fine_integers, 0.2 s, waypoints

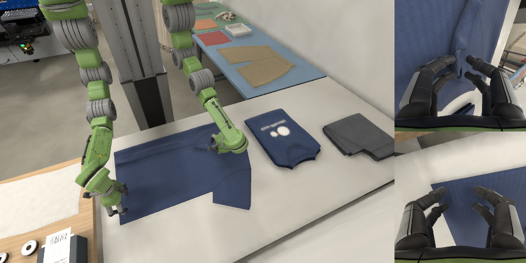R 558 -259 56, 0 0 -100, -98 20 0, 50, tips 18 -33 147, 18 32 146, -18 33 147, -18 -33 147. L 434 244 43, -57 0 -82, -82 1 57, 19, tips 19 18 147, 18 -17 146, -18 -17 147, -18 17 147. Base. Camera 899 -47 817, -58 23 -78, 38 93 -1
55837,-25882,5553,-19923,24274,12,4970,1819,-3323,14669,1842,3247,14647,-1842,3251,14659,-1842,-3294,14673,43437,24445,4289,18681,-18832,-5894,1875,1873,1764,14663,1842,-1711,14648,-1842,-1713,14651,-1842,1710,14671,0,0,0

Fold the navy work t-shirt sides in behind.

55852,-25880,5543,-19922,24273,14,5008,1819,-3340,14671,1842,3265,14649,-1842,3275,14661,-1842,-3319,14675,43522,24416,4475,18678,-18828,-5890,2778,1873,2124,14653,1842,-2166,14640,-1842,-2171,14643,-1842,2170,14660,13,-8,0
